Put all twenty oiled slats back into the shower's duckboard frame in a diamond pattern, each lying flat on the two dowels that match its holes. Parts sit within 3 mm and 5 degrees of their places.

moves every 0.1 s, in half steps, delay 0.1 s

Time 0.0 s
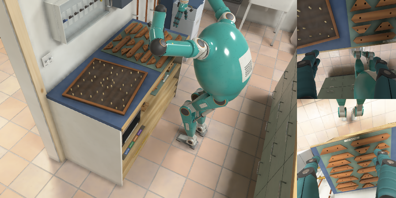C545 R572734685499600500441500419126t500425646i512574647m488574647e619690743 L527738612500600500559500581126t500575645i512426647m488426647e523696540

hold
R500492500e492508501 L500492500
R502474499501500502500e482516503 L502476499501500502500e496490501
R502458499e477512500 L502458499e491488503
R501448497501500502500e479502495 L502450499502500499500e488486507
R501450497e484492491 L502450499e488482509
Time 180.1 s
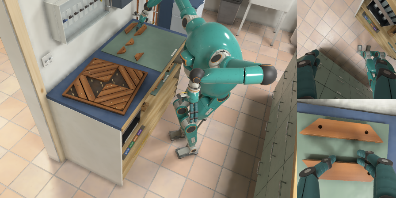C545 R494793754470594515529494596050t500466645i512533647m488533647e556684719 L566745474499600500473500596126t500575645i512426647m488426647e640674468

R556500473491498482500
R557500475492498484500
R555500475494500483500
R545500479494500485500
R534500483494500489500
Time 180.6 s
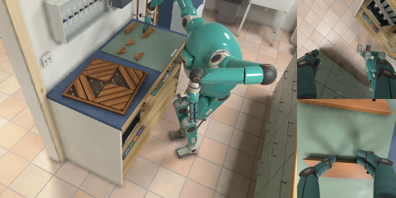C545 R508793747484598509527495596050t500466645i512533647m488533647e558678716 L566745474499600500473500596126t500575645i512426647m488426647e640674468

R518500491495500493500
hold
hold
R498480501
R493460503501500502500
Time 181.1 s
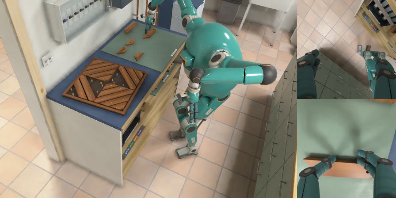C545 R511792746487599507527497596050t500466645i512533647m488533647e559677716 L566745474499600500473500596126t500575645i512426647m488426647e640674468

R466454513505500509500
R436462522508500516500
R412478533511500524500
R399492538510502528500
R395500539514502531500
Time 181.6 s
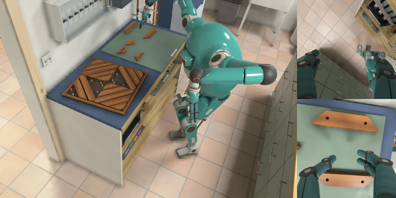C545 R493784753472595514528494596050t500466645i512533647m488533647e558679717 L566745474499600500473500596126t500575645i512426647m488426647e640674468

R395502539514502531500
R401506537513500529500
R410512533512500527500
R431518526510500522500
R455520517507500514500
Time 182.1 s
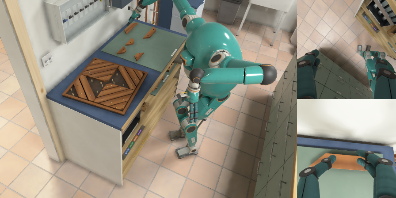C545 R468786762450583524531491595050t500466645i512533647m488533647e552694721 L566745474499600500473500596126t500575645i512426647m488426647e640674468

R478514508
hold
hold
hold
hold
hold
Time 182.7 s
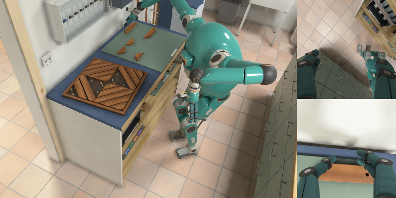C545 R465787763448581526531490595050t500466645i512533647m488533647e551698721 L566745474499600500473500596126t500575645i512426647m488426647e640674468

R501508502501502502500
R501518502
R500522500501500502500
R500518500
R500514500
